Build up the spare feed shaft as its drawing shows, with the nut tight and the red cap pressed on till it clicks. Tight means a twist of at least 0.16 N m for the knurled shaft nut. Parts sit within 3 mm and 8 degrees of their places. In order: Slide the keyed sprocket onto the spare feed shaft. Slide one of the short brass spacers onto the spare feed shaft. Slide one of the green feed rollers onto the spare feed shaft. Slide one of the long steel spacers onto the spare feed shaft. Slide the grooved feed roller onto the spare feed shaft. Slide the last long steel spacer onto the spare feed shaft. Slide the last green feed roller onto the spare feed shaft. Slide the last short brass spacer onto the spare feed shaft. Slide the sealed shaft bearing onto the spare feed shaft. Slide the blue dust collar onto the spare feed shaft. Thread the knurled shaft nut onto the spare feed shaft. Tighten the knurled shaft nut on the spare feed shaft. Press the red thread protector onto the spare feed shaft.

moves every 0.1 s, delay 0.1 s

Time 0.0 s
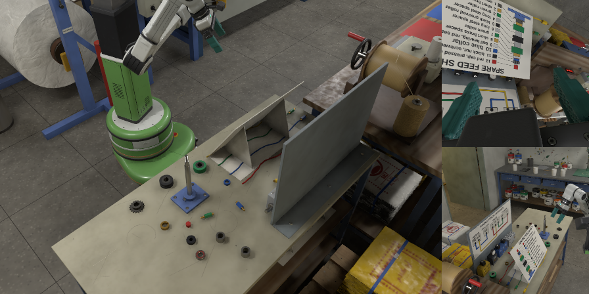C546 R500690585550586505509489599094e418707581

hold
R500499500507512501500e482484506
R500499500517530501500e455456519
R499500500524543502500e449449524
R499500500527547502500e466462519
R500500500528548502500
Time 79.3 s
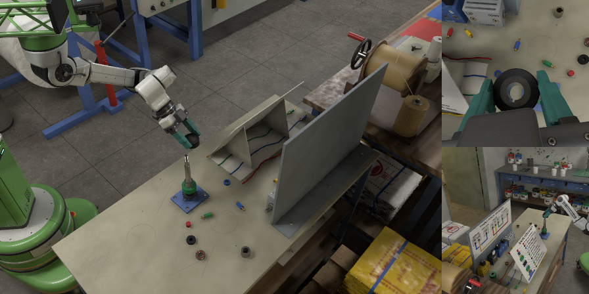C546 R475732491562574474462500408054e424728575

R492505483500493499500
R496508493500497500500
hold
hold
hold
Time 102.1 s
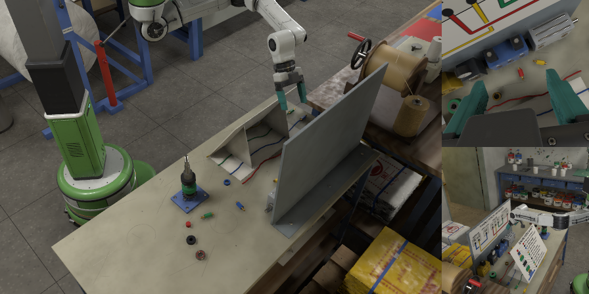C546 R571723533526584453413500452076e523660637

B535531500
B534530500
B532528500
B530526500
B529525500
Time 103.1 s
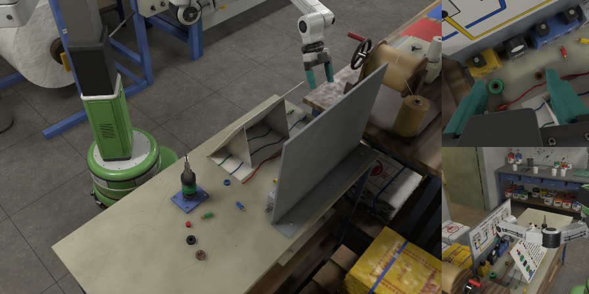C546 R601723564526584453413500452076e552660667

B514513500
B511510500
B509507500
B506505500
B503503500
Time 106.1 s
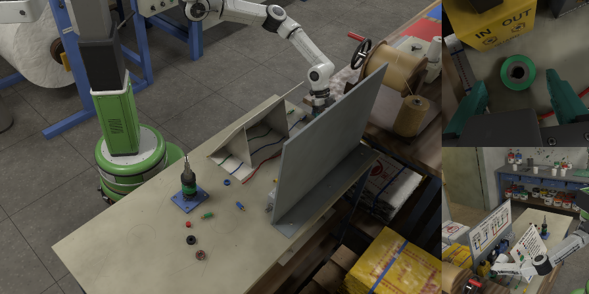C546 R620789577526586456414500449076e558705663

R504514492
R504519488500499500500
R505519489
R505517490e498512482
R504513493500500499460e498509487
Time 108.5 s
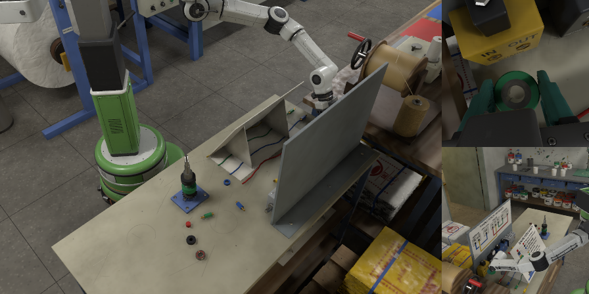C546 R623782571532586459420500439054e562695657

R501444501500484500500e506444499
R501443501500483500500e503446496
R500443501500481500500e500447493
R500445501500481500500e497451493
R497447500500481500500e495454491
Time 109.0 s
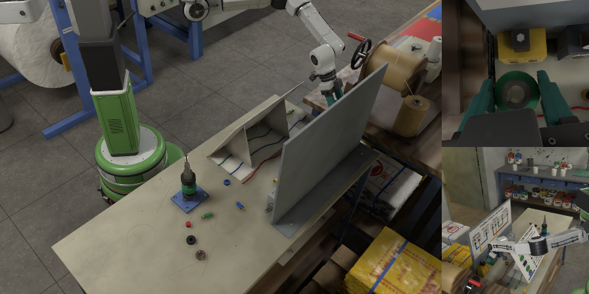C546 R624753572543585470443500418054e563667655

R493451498500481501500e494458487
R488454495500481500500e492459484
R484459493500480500500e493469485
R477466491500480500500e496483487
R471472488500481500500e499493487
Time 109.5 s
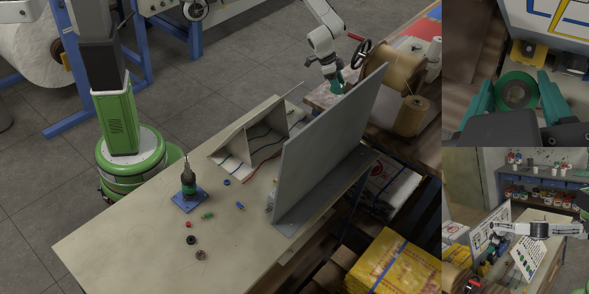C546 R618730570550586486474500403054e559650649

R463481484500481500500e501500483
R457488481500481500500e501501475
R454493480500482500500e502506472
R457495481500484500500e500504471
R466497485500487500500e499502474
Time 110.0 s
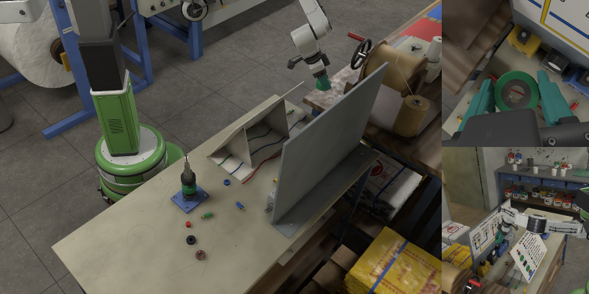C546 R598722562552585503507499400054e560651638

R476497489501491500500e498499480
R487498494e499500489
R495500498e499499495
hold
hold
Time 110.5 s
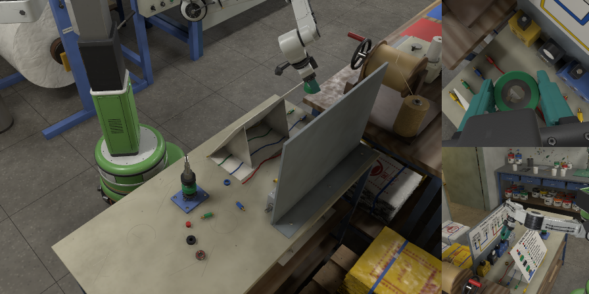C546 R590722558551585509517500402054e559650632

hold
B499498498
R499499500499499500500 B495493493
R499499499 B489486486
R499498499500500500500 B483478478
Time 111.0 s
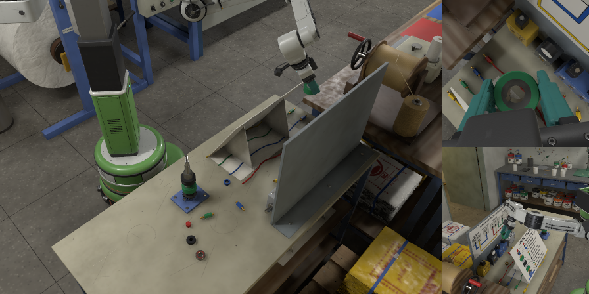C546 R587722553551586508517500401054e557650625

R499499499 B479472472
B475468467
B473465464
B472463463
B471463463
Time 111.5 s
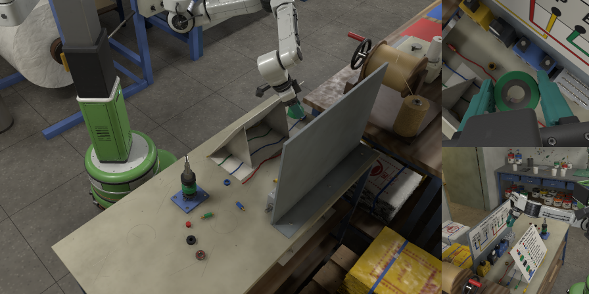C546 R564722512552586502505500400054e542650586

B473466465
B476470468
B481475474
B486481481
B491488488
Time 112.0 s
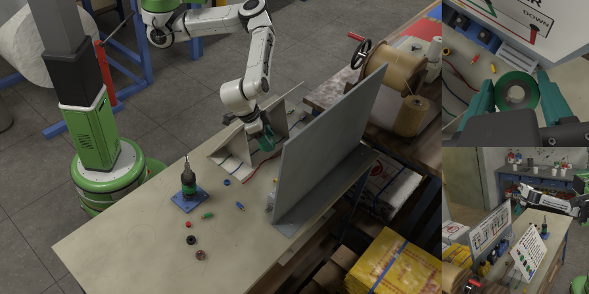C546 R537722476552586496493500400054e525650554

hold
hold
hold
hold
hold
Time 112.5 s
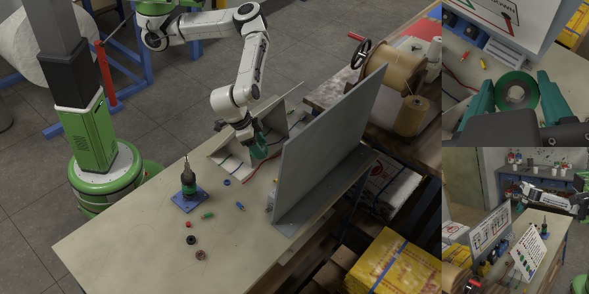C546 R533722472551586495492500400054e523650552

hold
R489499504500497500500
R477500508500494500500
R462500511500492500500e493495488
R454501512500490500500e490494483
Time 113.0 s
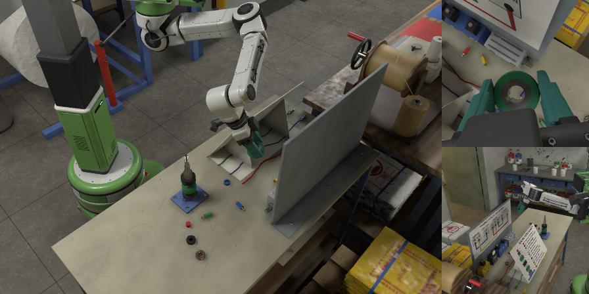C546 R527722474552586498497500400054e522649550

R448501512500488500500e489496479
R446502513501487500500e488499476
R445502513501487500500e486501474
R446502513500488500500e485502474
R446501512500488500500e484504473
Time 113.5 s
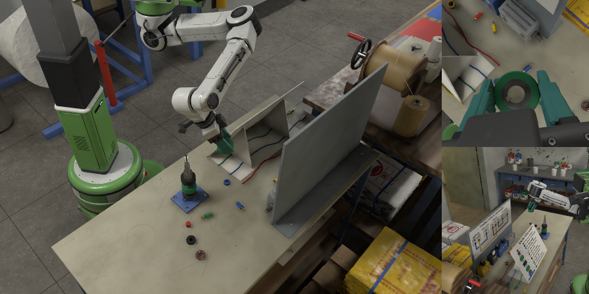C546 R500723481551586509518500402054e516649538

R446502512500487500500e483505472
R449506512500488500500e482507472
R455509511500490501500
R469513507500493501500
R482514504500496500500
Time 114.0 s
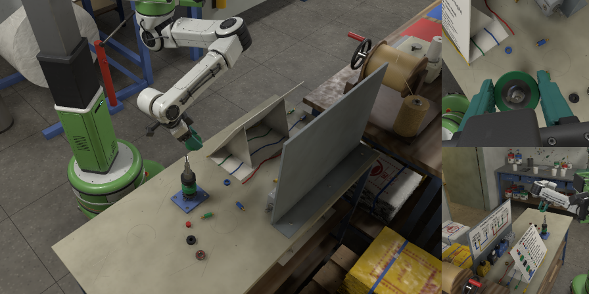C546 R475726486548586519537500407054e508653525

R493510502
hold
hold
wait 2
R499499500
R499499499
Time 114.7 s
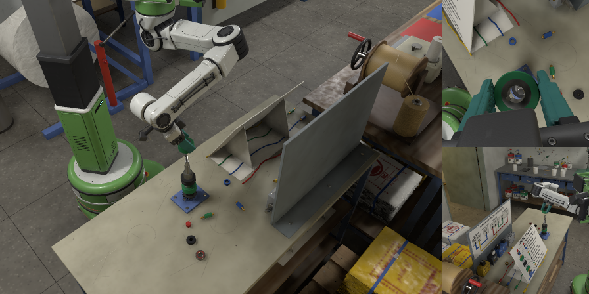C546 R472730487548586520539500408054e507655523

hold
hold
hold
R499512499
R498525498500499500500
R498533499e497518491
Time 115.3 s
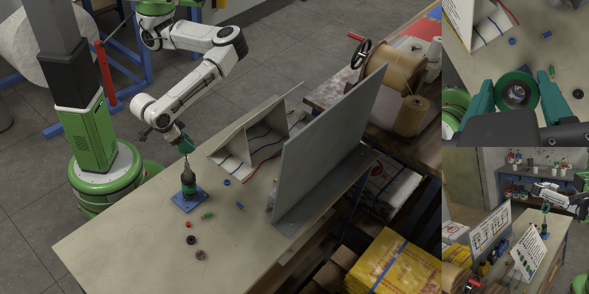C546 R472733487548586520540500408054e507659521

R499533499
R500530500
R500524500
R500513500
R499504500
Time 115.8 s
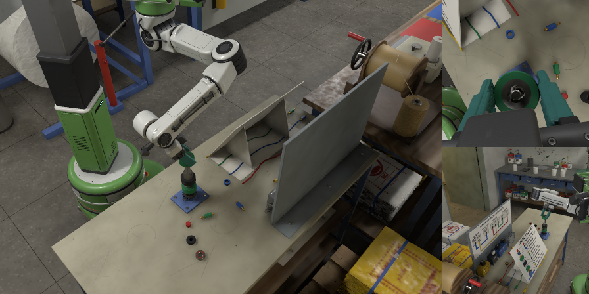C546 R472748486547586521540500409054e506667519

hold
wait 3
R500501500500501500500
R500502499
R500504500
R500505500
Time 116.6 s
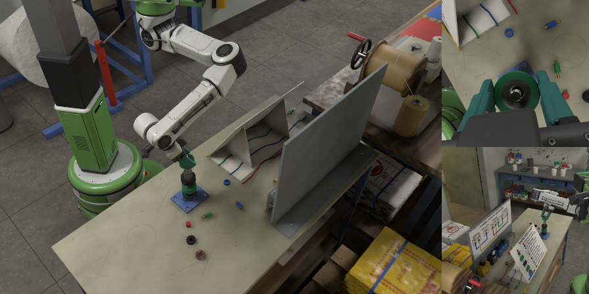C546 R472749486548586520539500408054e506668518

R500506500
R499505500
R499505500
R500505500
R500505500
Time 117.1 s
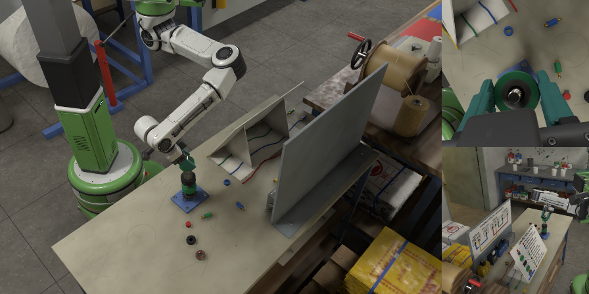C546 R472753486548586520540500408054e506670518

R500503500
hold
hold
R500506500e498501498
R500513500e499505498
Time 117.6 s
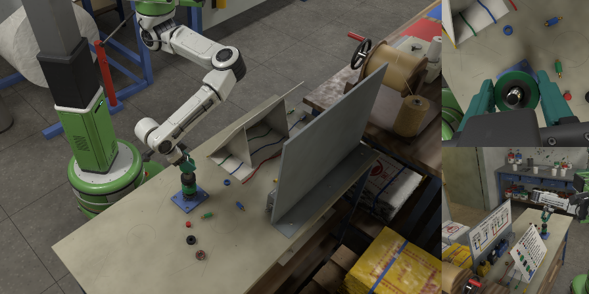C546 R472754486548586520540500408054e506671518

R500515500e499508498
R500512501500500500516e498507498
R500507500e498505498
R500503500
hold
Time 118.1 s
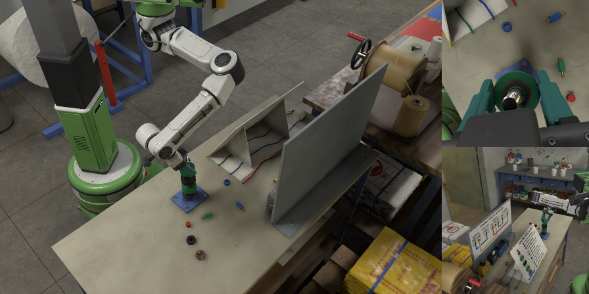C546 R472760486548586520540500408056e505674517

hold
hold
hold
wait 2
R494488498
R489475495
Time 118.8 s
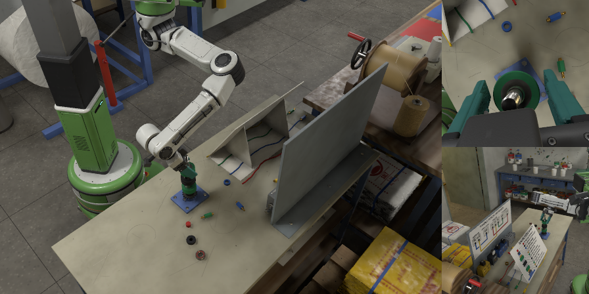C546 R471759486547586520540500408070e505673516

R492460493500498500500e497477500
R502452494500496500500e501470506
R514448497500495500500e509468515
R525451501501495500483e514469522
R537462507501494500500e520475529
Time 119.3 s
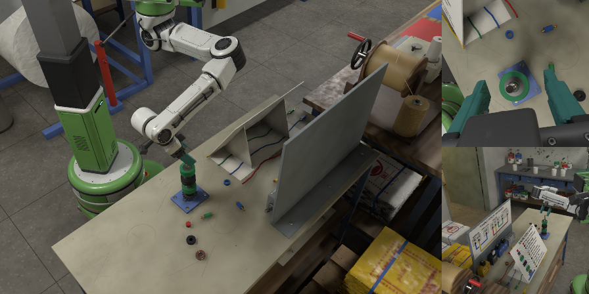C546 R474735484546586523545500411070e507659521

R546475514500494500500e524480536
R551488519500494500500e526487539
R553496522500495500500e525493540
R553499523501495500500e523495540
R553500523500495500500e520495540
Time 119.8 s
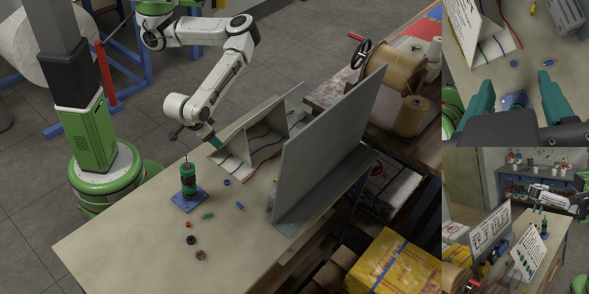C546 R500729493543586528554501416053e520653541

R553500523500495499500e517496539
R553500523500495499500e515498538
R553501523500495500500e512498536
R553502524500495500500e510499534
R552505525500495500500e509502532
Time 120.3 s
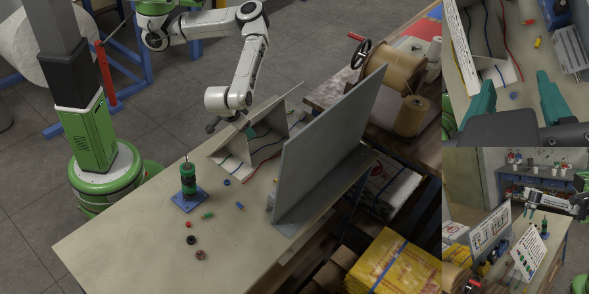C546 R528729505540586532561500421053e527652561

R551508525500495500500e508504529
R549513526500494500500
R547518527500494499500
R543524527500495499500
R540529528500495499500e506517518
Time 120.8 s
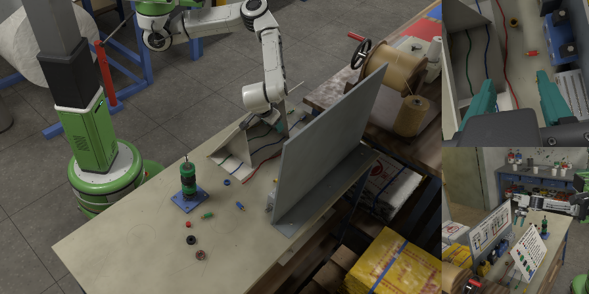C546 R553737519537586536569500427053e531657575

R537533528500495500500e506520516
R535536528500495500500e505521516
R531540527500495500500
R528542526500496499500
R526544525
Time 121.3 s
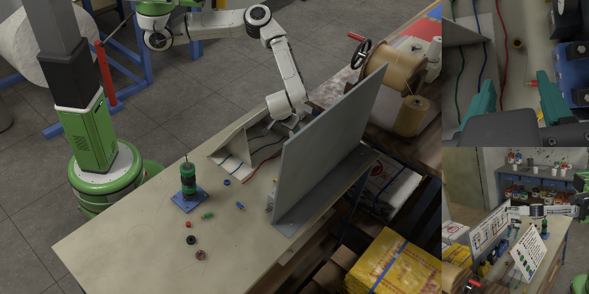C546 R570757533534586539575501434053e534669582

R523546524499499500500e502527508
R520545522
R517541519
R513533515
R509524511
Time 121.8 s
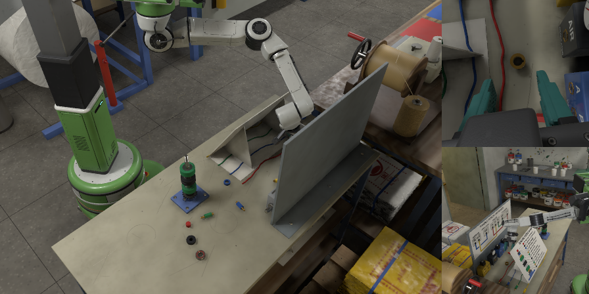C546 R580779544533586539576501435053e534684585

R504512505
R501504502
hold
hold
Re500492495
Re501485488
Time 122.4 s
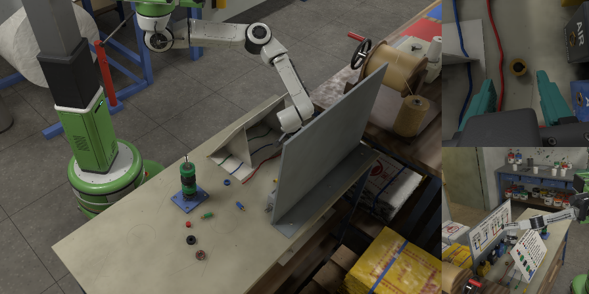C546 R581782546533586539576500435053e534685585

Re500480483
Re500482483
hold
hold
Re496479475
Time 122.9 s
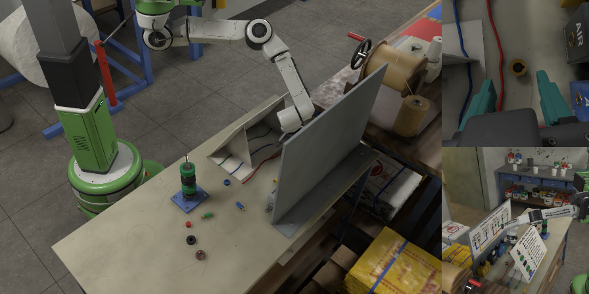C546 R581782545533586539576500435053e534678579

hold
R501496499500500499500e498487484
R500500502
hold
hold
